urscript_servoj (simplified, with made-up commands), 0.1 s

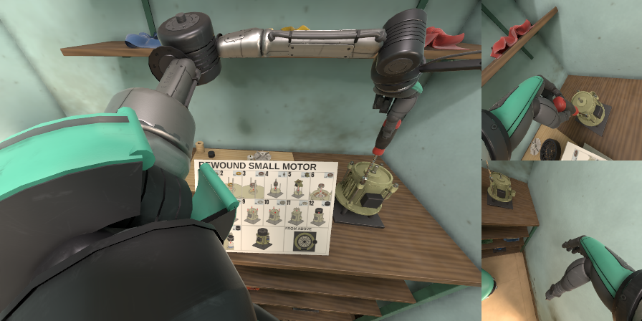R joints 113 105 -59 127 -72 100 -161, 259 -376 481, 0 0 -100, 99 14 0, 96, tips 15 -12 123, 21 106 124, 4 106 125, -13 107 122, -28 104 102. L joints 124 53 -110 109 70 -66 72, 542 182 385, 18 -7 -98, -97 -16 -17, 14, tips 15 -27 124, 15 -67 125, 7 -45 63, -10 -43 56, -22 -42 51. Torso joints 415. Base. Head 57 39. Camera 50 72 586, 42 65 -63, 84 -55 -1
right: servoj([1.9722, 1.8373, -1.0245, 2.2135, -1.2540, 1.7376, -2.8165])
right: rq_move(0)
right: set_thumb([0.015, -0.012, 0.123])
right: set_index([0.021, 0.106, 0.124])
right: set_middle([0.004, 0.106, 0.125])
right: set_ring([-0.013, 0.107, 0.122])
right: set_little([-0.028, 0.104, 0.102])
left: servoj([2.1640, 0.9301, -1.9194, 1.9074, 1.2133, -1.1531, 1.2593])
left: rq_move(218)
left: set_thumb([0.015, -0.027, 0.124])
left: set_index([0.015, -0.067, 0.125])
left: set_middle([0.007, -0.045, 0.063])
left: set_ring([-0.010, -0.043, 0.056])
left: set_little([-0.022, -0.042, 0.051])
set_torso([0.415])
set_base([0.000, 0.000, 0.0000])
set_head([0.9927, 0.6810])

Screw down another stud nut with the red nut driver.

right: servoj([1.9716, 1.8399, -1.0261, 2.2157, -1.2549, 1.7355, -2.8177])
left: servoj([2.1171, 1.0166, -1.8819, 1.8384, 1.4711, -0.9267, 0.6241])
left: rq_move(255)
left: set_thumb([0.019, -0.064, 0.108])
left: set_index([0.022, -0.029, 0.108])
set_base([0.000, 0.000, 0.0001])
set_head([0.9915, 0.6810])
